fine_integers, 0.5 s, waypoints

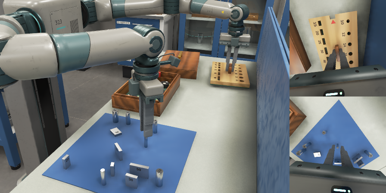R 581 -308 63, 0 0 -100, 62 -78 0, 22. L 778 350 42, 0 0 -100, 100 8 0, 14. Base. Camera 788 -891 484, -30 84 -45, 94 34 0
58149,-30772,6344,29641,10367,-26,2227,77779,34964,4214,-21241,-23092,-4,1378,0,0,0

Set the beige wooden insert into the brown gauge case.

58042,-30828,6406,29623,10359,12,2227,72124,28952,9861,-21367,-23043,-38,0,1,-2,2
